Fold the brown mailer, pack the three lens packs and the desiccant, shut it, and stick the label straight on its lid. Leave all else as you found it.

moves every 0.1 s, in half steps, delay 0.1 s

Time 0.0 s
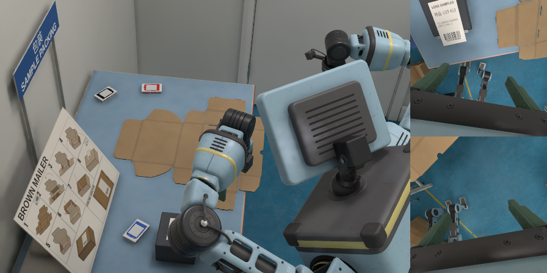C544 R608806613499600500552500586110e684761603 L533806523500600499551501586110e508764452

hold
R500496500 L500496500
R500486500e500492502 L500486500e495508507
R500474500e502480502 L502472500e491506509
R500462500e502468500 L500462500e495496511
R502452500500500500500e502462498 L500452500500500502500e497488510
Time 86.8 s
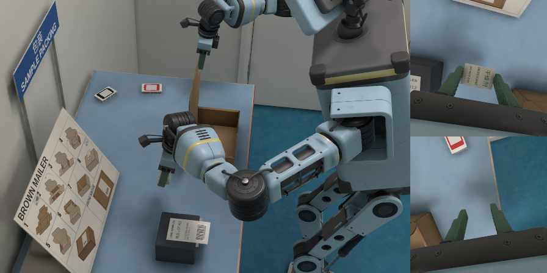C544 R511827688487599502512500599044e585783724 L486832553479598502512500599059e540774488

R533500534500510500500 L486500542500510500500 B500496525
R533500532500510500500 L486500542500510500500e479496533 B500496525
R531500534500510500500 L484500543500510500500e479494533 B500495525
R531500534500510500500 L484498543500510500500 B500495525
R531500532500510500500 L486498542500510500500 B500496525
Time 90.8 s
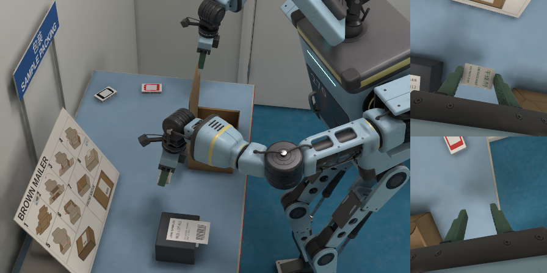C544 R511827688486599502512499599044e571751740 L486832553479598503512500599059e563774513

hold
hold
hold
L537500507501500504500
L575500513501500506500
L597502514501500508500
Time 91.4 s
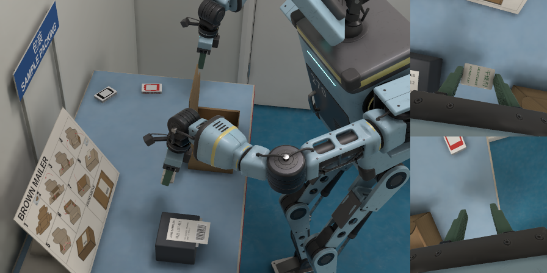C544 R511827688486599502512500599044e571751740 L491832554477597502512500599059e565775510

L604502519501500508500
L599502528501500508500e535510450
L586502538501500508500e522506471
L565504555501500510500
L543504573502500512500
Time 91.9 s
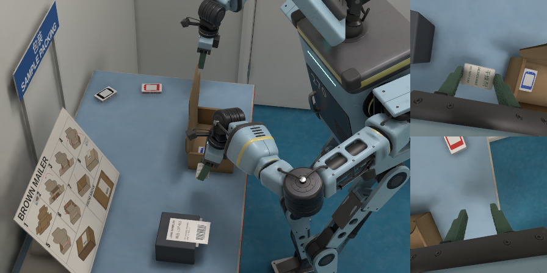C544 R511827688486599502512500599044e571751740 L516832561469595504512500599059e574778495

L519502590502500514500
L503504603502500514500
L494504610502500514500e459512583
L490504611502500516500e462508588
L490514600502500514500
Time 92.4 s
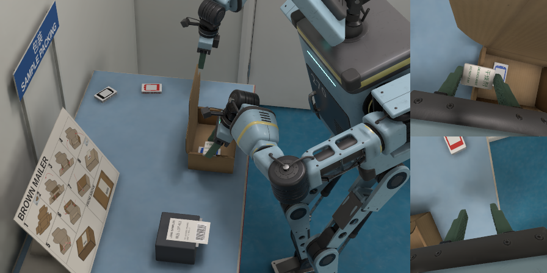C544 R511827688486599502512499599044e571751740 L519833588457590505512500599059e567783509

L494532582502500512500
L495558551501500508500
L499586518
L500586500e515538508
L500562498e511524505
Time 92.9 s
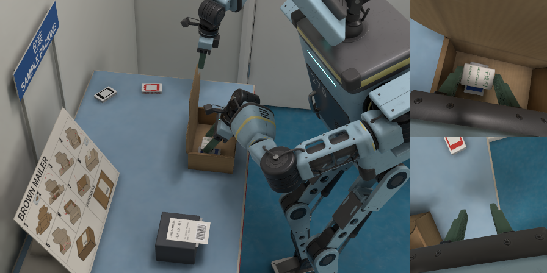C544 R511827688486599502512499599044e571751740 L518848603451587506511500599059e565791525

L500532500e505512503
hold
L500502500
hold
R500500500500500500540 L500502500500500500517
R473502498499504504540
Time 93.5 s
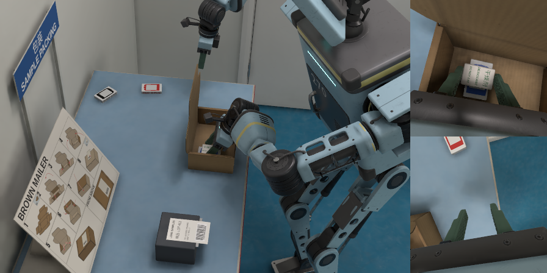C544 R511827688486599502512499599044e571751740 L518853603450587506512500599059e566795526

R431506496498510512540 L500500500
R402508494499514518533 L500494500
R396508493499514520500 L498490498
R396508493497514521500 L500464498
R398506492497514521500 L500424500
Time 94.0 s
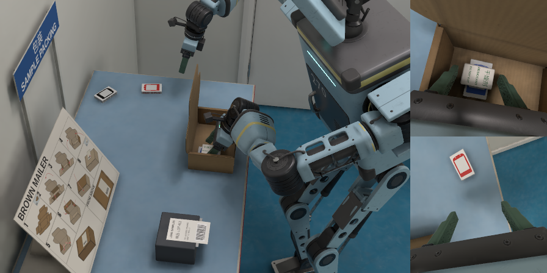C544 R493829687476597503520503598084e563760737 L518853602450587506512500599076e566794526

R398506492499514520500 L503406492500500498500e484452484
R398508491499516518500 L504416475499500494500e488450473
R397510489500518516500 L508442444498500486500
R399510484504518516500 L512466413497500478500
R400512482508520513500e436544434 L517484394498500472500
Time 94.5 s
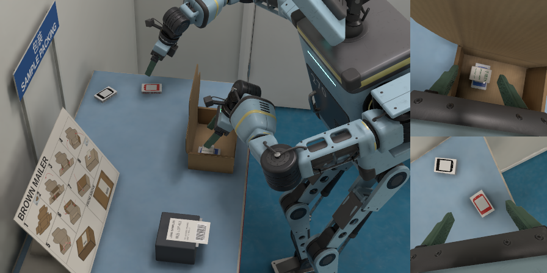C544 R465831685461592506534509594100e549773728 L519833597455589505512500599076e564784519

R402512478510522511500e432538421 L517486391498500472500
R404514476511524508500e430534407 L516486389496500472500
R404516476513524506500 L517486391496500472500
R412516478513522504500 L513492419499500478500
R424512481511520505500 L507496465
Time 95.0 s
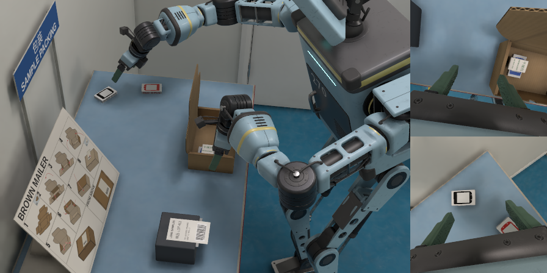C544 R439835680457588522552504585100e531784705 L523828567479598502512500599076e572779498

R433510483509518505500
R454506490507512505500
R481502495
hold
hold
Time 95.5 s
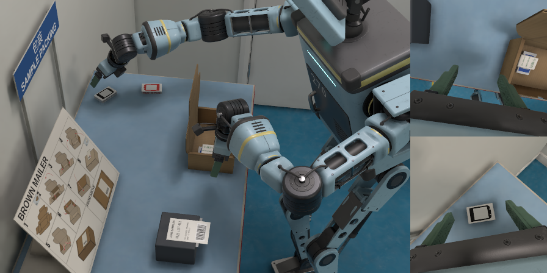C544 R425838676459585533563500578100e521784683 L524828562483599503512499599076e574778496

hold
hold
hold
R498500502
hold
R500498500
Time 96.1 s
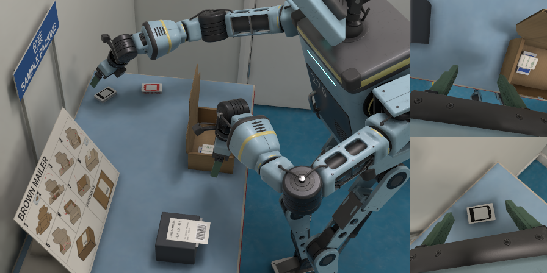C544 R425838676458585533562500578100e521784684 L524828563483598502512500599076e574778496

hold
hold
R498532500500504500500
R496562501500506500500
R496566499
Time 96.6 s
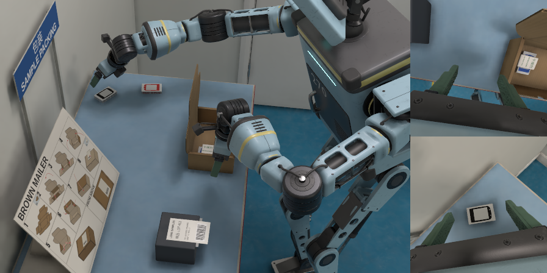C544 R425840676459585534563500577100e521785682 L524828563483598502512500599076e574778496

R496550499500502500500
R498542500
R500536500 L500500500
R500522500
hold
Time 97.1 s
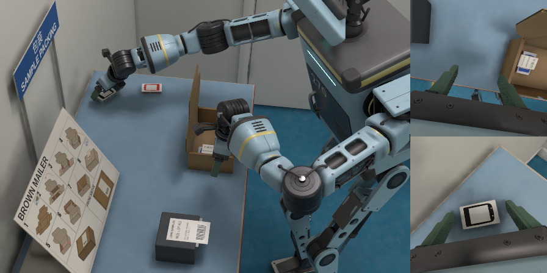C544 R425855676460585534565500576100e520789672 L524828563483598502512500599076e574778496

hold
hold
R504506497
R505510495
R504508497500502500500
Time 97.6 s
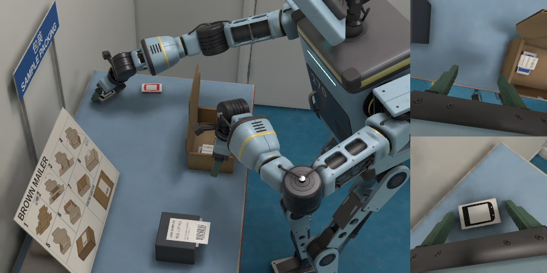C544 R425856676460585534565500576100e520789672 L524828563483598502512500599076e574778496

hold
hold
hold
R500500500500500500471
hold
hold
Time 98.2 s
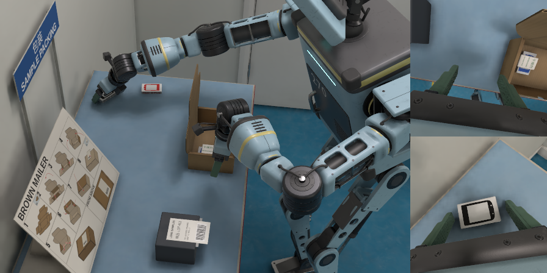C544 R425857675460585535566500576092e520790671 L524828563483598502512500599076e574778496

hold
hold
R500500500500500500496
R500496500
R500470500
R500440500
